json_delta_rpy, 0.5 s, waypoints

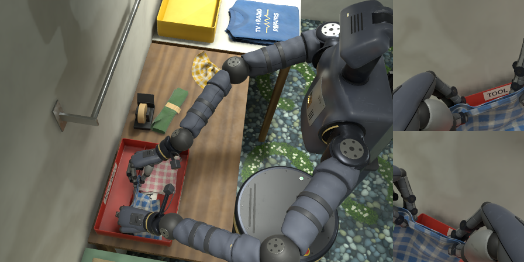R 666 238 930, 22 43 -88, 96 7 27, 0, tips 14 37 126, 25 49 125, 7 51 127, -10 43 56, -22 42 51. L 671 344 927, 28 -35 -89, -96 -7 -27, 0, tips 15 -39 125, 25 -51 126, 6 -51 126, -10 -43 56, -22 -42 51. Base. Camera 445 766 2099, 3 -54 -84, -99 -11 3

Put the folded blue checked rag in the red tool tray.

{"right": {"position": {"x": -0.4, "y": 3.1, "z": -37.3}, "rotation": {"roll": 0.4, "pitch": -5.0, "yaw": 1.7}, "thumb": {"thumb_x": 1.5, "thumb_y": 18.3, "thumb_z": -5.9}, "index": {"index_x": -3.6, "index_y": -7.9, "index_z": -2.3}, "middle": {"middle_x": -1.3, "middle_y": -9.0, "middle_z": -4.5}, "ring": {"ring_x": -0.1, "ring_y": 0.3, "ring_z": -0.2}, "little": {"little_x": 0.4, "little_y": -0.2, "little_z": 0.5}}, "left": {"position": {"x": -0.9, "y": 3.7, "z": -37.2}, "rotation": {"roll": 0.6, "pitch": -4.9, "yaw": -0.2}, "thumb": {"thumb_x": 2.0, "thumb_y": -15.2, "thumb_z": -5.3}, "index": {"index_x": -2.7, "index_y": 7.6, "index_z": -3.0}, "middle": {"middle_x": -0.3, "middle_y": 6.3, "middle_z": -3.3}, "ring": {"ring_x": -0.2, "ring_y": -0.3, "ring_z": -0.2}, "little": {"little_x": 0.4, "little_y": 0.0, "little_z": 0.0}}, "base": {"forward": 0.6, "left": 0.0, "turn_left": 0.0}}
